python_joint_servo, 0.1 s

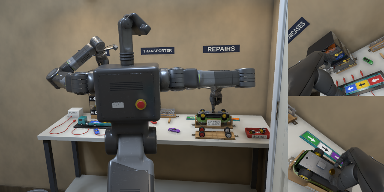R joints 71 85 -86 103 61 -44 41, 449 -480 113, -1 0 -100, 99 -17 -1, 14, tips 15 26 125, 15 67 126, 6 43 73, -10 41 65, -21 39 59. L joints 83 43 -49 112 63 -107 53, 475 194 366, 0 0 -100, -100 0 0, 96, tips 15 12 123, 21 -106 124, 4 -106 125, -13 -107 122, -28 -104 102. Torso joints 326. Base. Camera -1241 -144 669, 96 6 -26, 5 -100 -5
right.servo_j([1.241, 1.483, -1.502, 1.790, 1.057, -0.773, 0.712])
right.gripper.move(0.014)
right.move_thumb(0.015, 0.026, 0.125)
right.move_index(0.015, 0.067, 0.126)
right.move_middle(0.006, 0.043, 0.073)
right.move_ring(-0.010, 0.041, 0.065)
right.move_little(-0.021, 0.039, 0.059)
left.servo_j([1.456, 0.745, -0.860, 1.949, 1.094, -1.863, 0.932])
left.gripper.move(0.096)
left.move_thumb(0.015, 0.012, 0.123)
left.move_index(0.021, -0.106, 0.124)
left.move_middle(0.004, -0.106, 0.125)
left.move_ring(-0.013, -0.107, 0.122)
left.move_little(-0.028, -0.104, 0.102)
torso.move(0.326)
base.move(0.000, 0.000, 0.000)

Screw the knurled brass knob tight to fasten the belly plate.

right.servo_j([1.233, 1.492, -1.490, 1.681, 1.462, -0.656, 0.078])
right.gripper.move(0.013)
right.move_thumb(0.015, 0.027, 0.125)
right.move_index(0.015, 0.066, 0.125)
right.move_middle(0.006, 0.043, 0.074)
right.move_little(-0.021, 0.039, 0.060)
